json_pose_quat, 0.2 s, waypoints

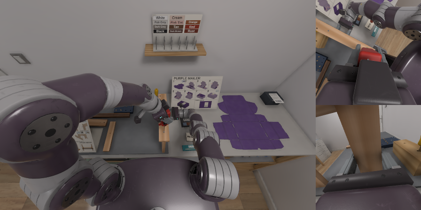R 531 -52 123, 1 100 -1, 100 -1 0, 70. L 320 -53 424, 14 -46 -87, -95 -30 0, 46. Base. Head -1 53. Camera 18 -3 921, 60 -1 -80, -2 -100 0
{"right": {"position": [0.531, -0.052, 0.123], "rotation": [0.494, -0.503, -0.501, -0.501], "gripper": 0.070}, "left": {"position": [0.320, -0.053, 0.424], "rotation": [0.150, 0.781, -0.572, 0.200], "gripper": 0.046}, "base": [0.000, 0.000, 0.000], "head": [-0.022, 0.925]}

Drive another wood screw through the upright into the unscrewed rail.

{"right": {"position": [0.531, -0.052, 0.124], "rotation": [0.495, -0.503, -0.500, -0.501], "gripper": 0.059}, "left": {"position": [0.320, -0.052, 0.423], "gripper": 0.036}}
